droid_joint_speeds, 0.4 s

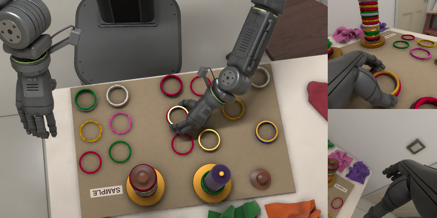R joints 132 28 -115 96 -88 67 -113, 563 -80 468, 0 0 -100, 100 0 0, 81, tips 13 -10 103, 18 89 104, 3 90 105, -11 90 102, -24 88 86. L joints 18 46 -45 83 102 -32 -19, 473 177 25, -16 -61 -78, -95 32 -6, 58, tips 13 -4 104, 20 -75 106, 5 -75 105, -8 -34 55, -18 -33 50. Torso joints 798. Camera 802 122 1370, -25 1 -97, 2 100 1

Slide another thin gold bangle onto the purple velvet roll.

[0.00, 0.00, 0.00, 0.00, 0.00, 0.00, 0.00, 0.00, 0.000, 0.000, 0.000, 0.000, 0.000, 0.000, 0.000, 0.000, 0.000, 0.000, 0.000, 0.000, 0.000, 0.000, 0.000, 0.00, 0.00, 0.00, 0.00, 0.00, 0.00, 0.00, 0.48, 0.000, -0.012, 0.001, 0.000, -0.002, 0.001, 0.000, 0.007, 0.001, 0.000, 0.000, -0.008, -0.001, 0.000, -0.003, 0.000]
